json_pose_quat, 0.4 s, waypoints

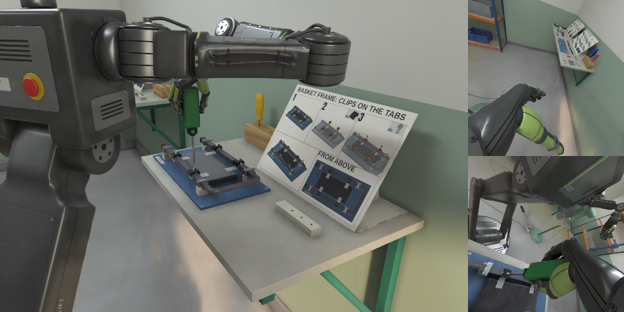R 293 -165 235, 25 16 -96, -56 83 0, 36, tips 16 20 125, 21 71 125, 5 71 125, -13 71 121, -27 67 109. L 332 481 368, 57 -50 -65, -45 -85 27, 96, tips 15 12 123, 21 -106 124, 4 -106 125, -13 -107 122, -28 -104 102. Base. Camera -515 -598 467, 87 33 -37, 36 -93 0
{"right": {"position": [0.293, -0.165, 0.235], "rotation": [0.143, -0.291, 0.945, 0.043], "gripper": 0.036, "thumb": [0.016, 0.020, 0.125], "index": [0.021, 0.071, 0.125], "middle": [0.005, 0.071, 0.125], "ring": [-0.013, 0.071, 0.121], "little": [-0.027, 0.067, 0.109]}, "left": {"position": [0.332, 0.481, 0.368], "rotation": [0.216, 0.892, -0.165, 0.362], "gripper": 0.096, "thumb": [0.015, 0.012, 0.123], "index": [0.021, -0.106, 0.124], "middle": [0.004, -0.106, 0.125], "ring": [-0.013, -0.107, 0.122], "little": [-0.028, -0.104, 0.102]}, "base": [0.000, 0.000, 0.000]}

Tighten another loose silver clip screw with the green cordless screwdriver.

{"right": {"position": [0.293, -0.164, 0.224], "gripper": 0.021, "thumb": [0.014, 0.052, 0.115], "index": [0.020, 0.052, 0.120], "middle": [0.004, 0.062, 0.123], "ring": [-0.013, 0.064, 0.119], "little": [-0.027, 0.066, 0.109]}}
